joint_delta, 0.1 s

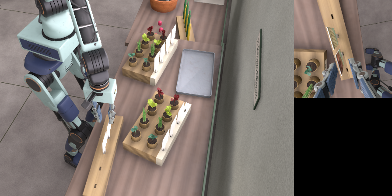R joints 30 31 -11 100 7 50 31, 420 -309 166, 0 0 -100, -97 -25 0, 31. Torso joints 397. Camera 823 -858 1091, -25 58 -77, 92 40 0

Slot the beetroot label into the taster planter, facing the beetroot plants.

R502519503509506471496500
